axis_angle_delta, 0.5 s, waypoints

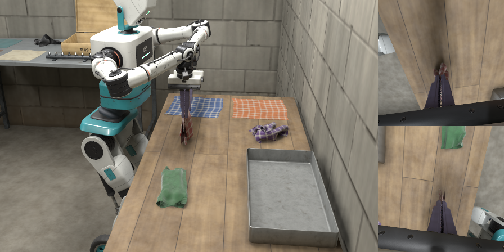R 416 -257 154, 0 0 -100, -98 -18 0, 3. L 393 -138 133, 5 -29 -96, 98 18 0, 3. Base. Camera 914 -1910 876, -25 88 -41, 96 28 0

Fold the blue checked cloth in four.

right position: 0.0 0.0 0.0; rotation: -0.95 -0.27 0.14 0.2; gripper: 0.1
left position: 0.0 0.0 0.0; rotation: 1.00 0.03 -0.09 0.1; gripper: 0.6
base: 0.0 0.0 0.0
